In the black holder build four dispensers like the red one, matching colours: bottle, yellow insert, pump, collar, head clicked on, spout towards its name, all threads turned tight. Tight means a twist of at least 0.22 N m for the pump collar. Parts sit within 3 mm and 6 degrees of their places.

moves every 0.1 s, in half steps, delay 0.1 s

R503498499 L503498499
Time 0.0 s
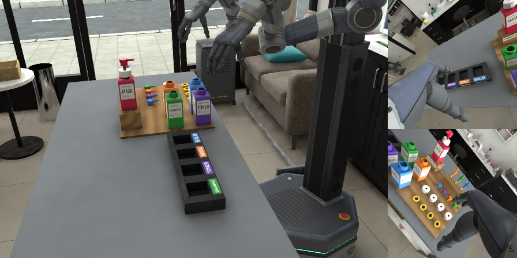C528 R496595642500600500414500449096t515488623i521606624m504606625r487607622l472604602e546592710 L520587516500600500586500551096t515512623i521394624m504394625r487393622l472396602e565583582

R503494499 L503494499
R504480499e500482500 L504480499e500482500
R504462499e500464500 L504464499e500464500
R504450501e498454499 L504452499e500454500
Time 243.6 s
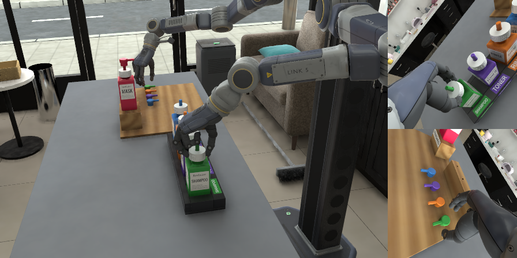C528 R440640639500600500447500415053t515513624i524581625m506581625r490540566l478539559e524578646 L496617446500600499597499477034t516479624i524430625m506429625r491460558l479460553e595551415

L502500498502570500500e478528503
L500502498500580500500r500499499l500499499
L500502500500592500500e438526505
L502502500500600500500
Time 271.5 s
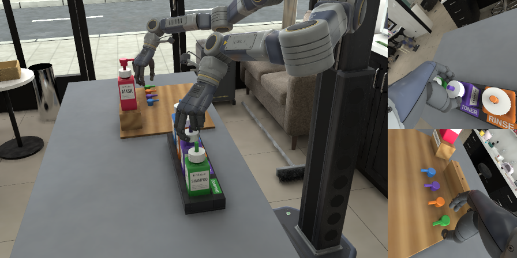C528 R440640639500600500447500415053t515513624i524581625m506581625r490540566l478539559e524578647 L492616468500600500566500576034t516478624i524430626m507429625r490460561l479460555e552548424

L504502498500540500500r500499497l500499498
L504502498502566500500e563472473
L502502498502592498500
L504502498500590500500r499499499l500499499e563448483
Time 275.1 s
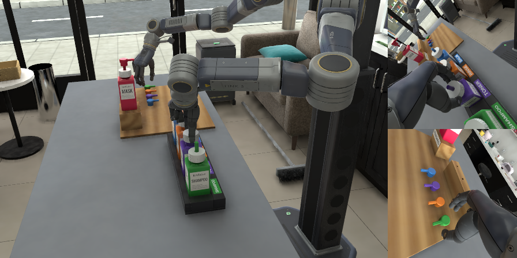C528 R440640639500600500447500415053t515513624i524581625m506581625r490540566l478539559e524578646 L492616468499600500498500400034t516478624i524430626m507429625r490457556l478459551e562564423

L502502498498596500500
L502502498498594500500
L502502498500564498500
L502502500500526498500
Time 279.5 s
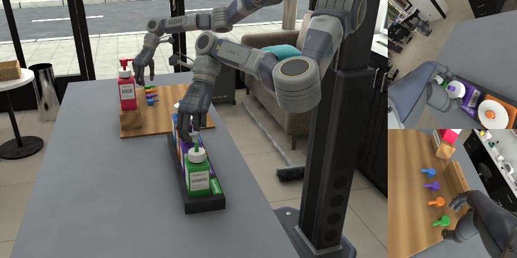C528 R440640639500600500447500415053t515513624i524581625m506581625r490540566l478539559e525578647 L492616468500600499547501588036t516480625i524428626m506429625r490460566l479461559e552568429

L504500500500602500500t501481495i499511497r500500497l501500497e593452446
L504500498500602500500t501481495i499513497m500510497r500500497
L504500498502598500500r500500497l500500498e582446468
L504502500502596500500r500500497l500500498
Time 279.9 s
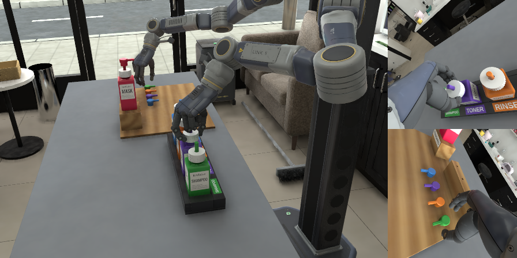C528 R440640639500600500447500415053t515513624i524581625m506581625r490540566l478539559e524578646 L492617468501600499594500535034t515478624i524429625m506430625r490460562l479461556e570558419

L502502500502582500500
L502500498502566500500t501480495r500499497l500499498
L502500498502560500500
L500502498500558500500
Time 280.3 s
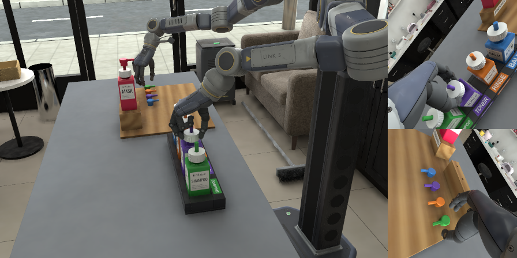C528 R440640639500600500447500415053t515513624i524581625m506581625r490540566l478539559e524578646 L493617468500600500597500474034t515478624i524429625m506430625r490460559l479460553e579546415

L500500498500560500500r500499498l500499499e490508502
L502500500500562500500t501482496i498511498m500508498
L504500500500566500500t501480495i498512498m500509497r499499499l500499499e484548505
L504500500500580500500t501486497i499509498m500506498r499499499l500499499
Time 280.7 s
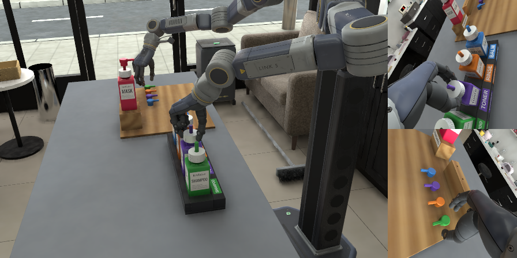C528 R440640639500600500447500415053t515513624i524581625m506581625r490540566l478539559e524579647 L492617468500600499576500435034t515478624i524429625m506430625r490458556l478459552e578547416

L502502500500596500500t501484497i499510498m500507498r500498499e437540519
L502502500500604500500t501485497i499509498
L502500500500604500500t501482496i498510498e406510534
L502500498500604500500t501480495i498511497m499508497e404492540
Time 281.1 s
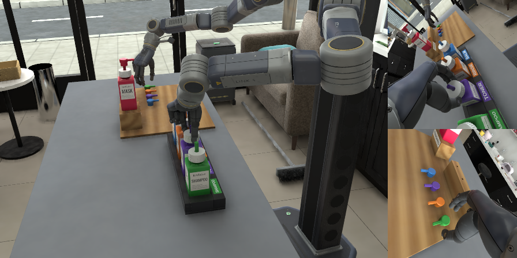C528 R440640639500600500447500415053t515513624i524581625m506581625r490540566l478539559e524578646 L492617468500600500519500402034t515479624i524429625m507430625r490457556l478458551e566555419

L502500498498604500500t501479495m499509497
L504500498498602500500i499512497e407486554
L504500500500596500500
L504500498500560500500
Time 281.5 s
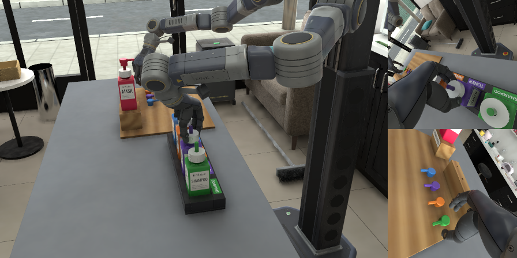C528 R440640639500600500447500415053t515513624i524581625m506581625r490540566l478539559e525578646 L492617468500600500445500416034t515479624i523429625m506431625r490456555l478458551e547554429

L502500498
hold
Lt500486497i499508499m501505499
hold
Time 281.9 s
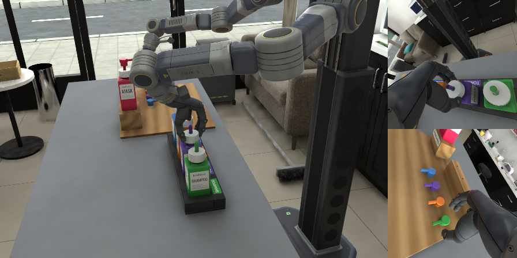C528 R440640639500600500447500415053t515513624i524581625m506581625r490540566l478539559e525578647 L492617468500600500425500433034t515479624i524429625m506431625r490456555l478458551e541553433

L502500498500502500500
L502498498500498500500t500493499i499505499m500503499
L504498498500492500500t501500500i500500499m499500500
L504498498500478502500t500501500i500499500m499499500e513498489
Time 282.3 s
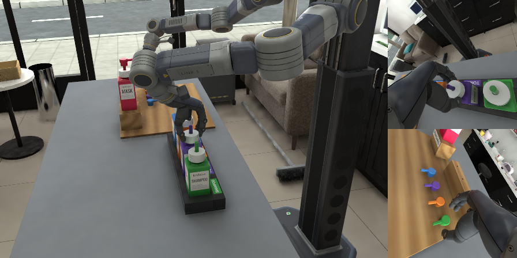C528 R440641639500600500447500415053t515513624i524581625m506581625r490540566l478539559e525578646 L492617468500600500426500433035t515479624i524429626m507430625r490456555l478458551e541553433

L504498500500462502500t500502500i500497500m500497500
L504498498500440500500t500503500i500496500m500496500
L502500498500416500500t500505500i500494500m500494500r500501502l500501501e566512459
L502500498500402500500t500503500i500496500r500504504l501503503
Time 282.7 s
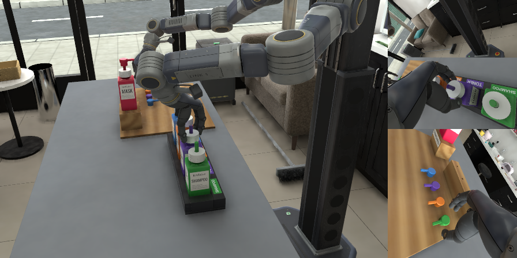C528 R440640639500600500447500415053t515513624i524581625m506581625r490540566l478539559e525578646 L492617468500600500448500415041t515482624i524426626m506426626r490456555l478458551e547554428

L504498500502398502500r500501505l500501504e594506456
L504498500502396502500r500501503l500501503
L504498498500396500500r499499504l500499504e588484470
L502498500500404500500l501501504
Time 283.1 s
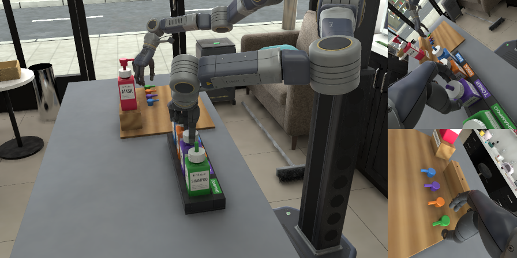C528 R440640639500600500447500415053t515513624i524581625m506581625r490540566l478539559e525578646 L492617468500600500521500402048t515485624i524422626m506422626r490459560l478460555e567555419

L502498500502418502500r500499503l501501504e543448486
L500500500502428502500r500500502e516426493
L502500500500436500500
L502498502500446500500r500501501
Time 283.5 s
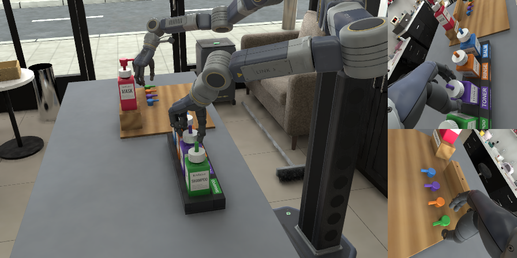C528 R440640639500600500447500415053t515513624i524581625m506581625r490540566l478539559e524578646 L492617468500600500575500434048t515485624i524422626m506422626r490458564l479461559e577544416

L502498502502452500500e475424513
L502498500502456500500r500501501
L502498500500456500500
L504500500500444500500
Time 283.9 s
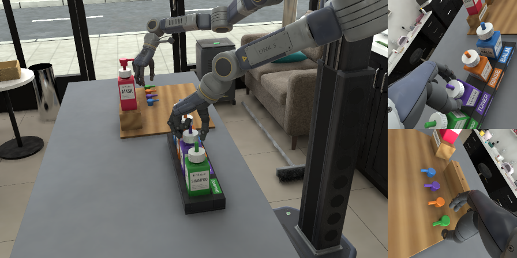C528 R440640639500600500447500415053t515513624i524581625m506581625r490540566l478539559e524578646 L492617468500600500594500465048t515485624i524422626m506422626r490459565l479461560e573529418

L502500500500430500500
L498498498500420502500
L498498498500410502500e445564513
L500498498500400502500
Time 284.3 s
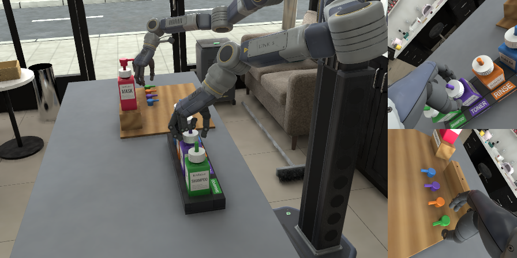C528 R440640639500600500447500415053t515513624i524581625m506581625r490540566l478539559e524578646 L493617468500600500599499514048t515485624i524422626m506422626r490460566l479461560e571542417

L500498500498396500500e402548541
L502500500498396498500
L502500500500396498500e409540558
L504502500500406498500e421514554
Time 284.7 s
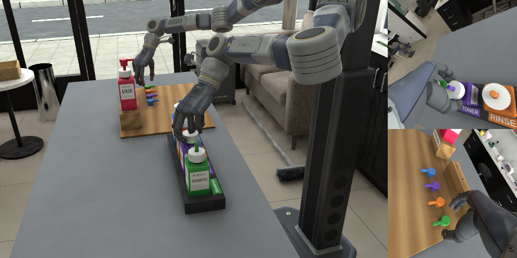C528 R440641639500600500447500415053t515513624i524581625m506581625r490540566l478539559e524578646 L492616468499600500563500578048t515485624i524422626m506422626r490460566l479461560e553553425

L504500500498444498500
L504498498498480500500
Le496492502
hold
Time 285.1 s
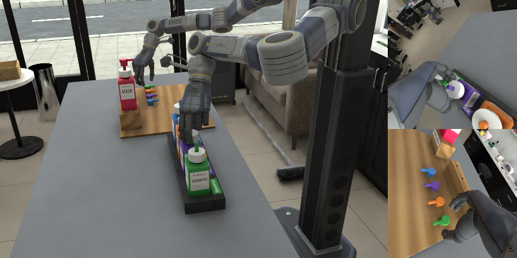C528 R440641639500600500447500415053t515513624i524581625m506581625r490540566l478539559e525578647 L492616468499600500523501597048t515485624i524422626m506422626r490460566l479461560e543555432

hold
hold
hold
Le502516502
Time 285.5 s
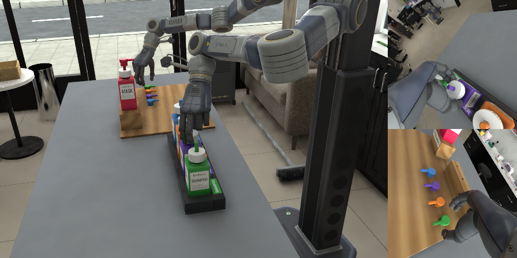C528 R440640639500600500447500415053t515513624i524581625m506581625r490540566l478539559e524578646 L492616468499600500523501597048t515485624i524422626m506422626r490460566l479461560e542554432

Le506530502
L502500498e508536502
Lt500495500i500505500m500505500e508534502
L502500500502504500500e508526502
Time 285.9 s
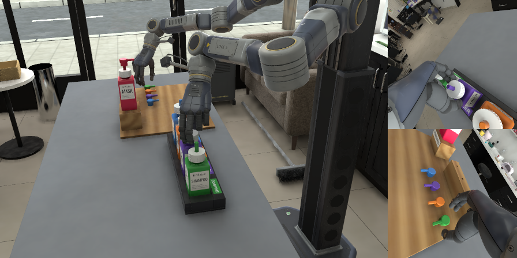C528 R440640639500600500447500415053t515513624i524581625m506581625r490540566l478539559e524578646 L492617468500600500523500597048t515485624i524422626m506422626r490460566l479461560e544559432

L502500500500508500500t500495500i500505500m500505500e508514498
L502500500500512500500t500495500i500506500m500506500
L502500500500522500500i500506500
L502500498500536500500t500498499i500502499m500501499
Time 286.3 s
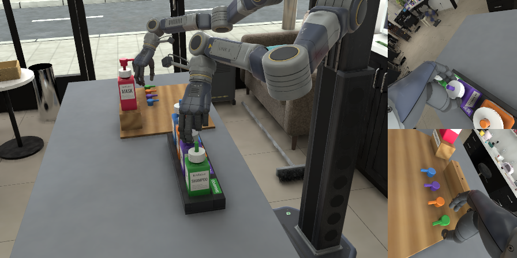C528 R440640639500600500447500415053t515513624i524581625m506581625r490540566l478539559e524578646 L492617468500600500528500596037t515480625i524427626m506428626r490460566l479461560e545562432

L502500498500556500500t501489498i499504499m500503498r500500499l500500499
L504502498500580500500t501481496i499508498m500507497r500500497l501500497e562462453
L504500498502596500500t501479495i499510498m500509497
L504500498502600500500i499511497m500510497r500500497l501499497e592452452
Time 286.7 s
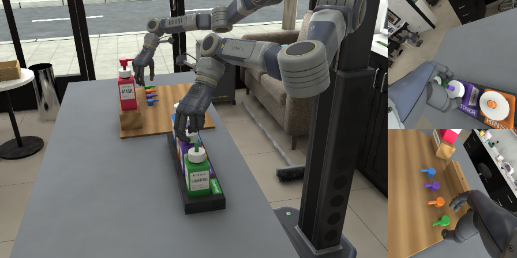C528 R440641639500600500447500415053t515513624i524581625m506581625r490540566l478539559e524578646 L492617468500600500564500576035t515479624i524428625m506429625r490460564l479461558e554557425

L502502500500600502500r500500497l501500497
L504502500500598500500l500500498e569438475
L504502500502592500500r500500497l500500498
L502500500502572500500
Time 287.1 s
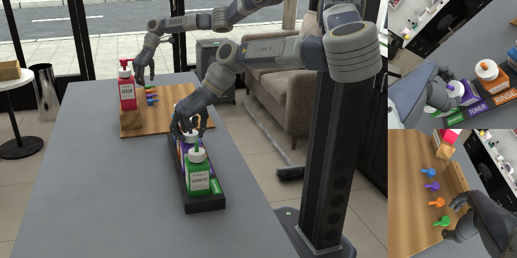C528 R440640639500600500447500415053t515513624i524581625m506581625r490540566l478539559e524579647 L492617468501600499599500512034t515478624i524428625m506430625r490460561l479461555e572546417

L502500500502556500500r500499497l500499498e500440504
L502502498502548500500
L500502496502546500500
L500500498500550500500i499511498r500499499l500499499e508534494
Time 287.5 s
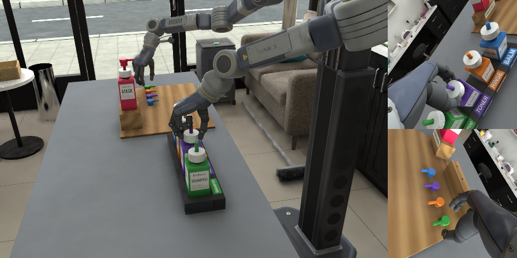C528 R440640639500600500447500415053t515513624i524581625m506581625r490540566l478539559e524578646 L492617468500600500594500466034t515478624i524429625m506430625r490459558l479460553e574533417

L502500500500554500500
L504500500500556500500
L504500500500562502500r499499499l500499499
L502500500500578502500e465558510
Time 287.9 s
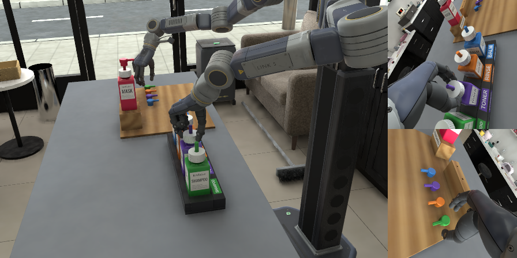C528 R440640639500600500447500415053t515513624i524581625m506581625r490540566l478539559e524578646 L492617468500600500574499433034t515478624i524429625m506430625r490458557l478459552e576543416

L502500500500594500500
L500502500500602500500e421530526
L502502500500604500500
L504500500498604500500e400502543
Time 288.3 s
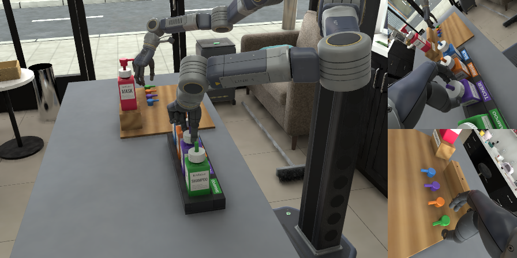C528 R440640639500600500447500415053t515513624i524581625m506581625r490540566l478539559e524578646 L492617468500600500518500402034t515478624i524429625m506430625r489458556l478458551e566553419

L504500500498604500500e404490550
L502500500498604500500
L502500498498594500500e421486554
L502500498498556500500
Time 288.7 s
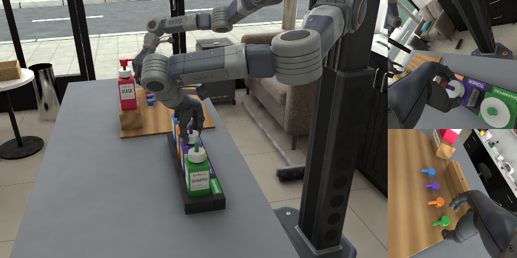C528 R440640639500600500447500415053t515513624i524581625m506581625r490540566l478539559e525578646 L492617468500600501444500417034t515478624i524429625m506430625r489458556l478458551e546553429

L502500498498520500500
hold
L504500496500500500500
hold
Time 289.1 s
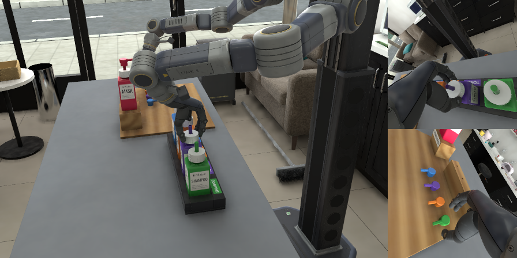C528 R440640639500600500447500415053t515513624i524581625m506581625r490540566l478539559e525578647 L492617469500600500425500434034t515478624i524429625m506430625r489458556l478458551e540551433

hold
hold
Le502514502
Le500526504
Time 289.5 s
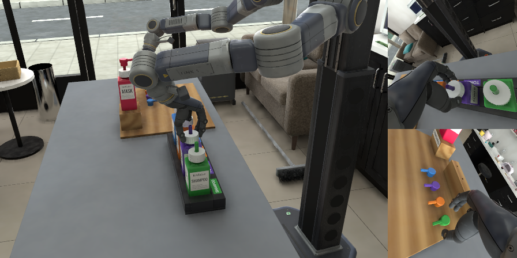C528 R440640639500600500447500415053t515513624i524581625m506581625r490540566l478539559e525578647 L492617468500600500425500434034t515478624i524429625m506430625r489458556l478458551e540551433

Lt500483496i498509498m500507498e502526504
L504498500500496500500t500493499i499504500m500503500
L502496500500490500500t500501500i500499500m500499500
L502498500500474500500t500502500i501498500m500498500e515498489
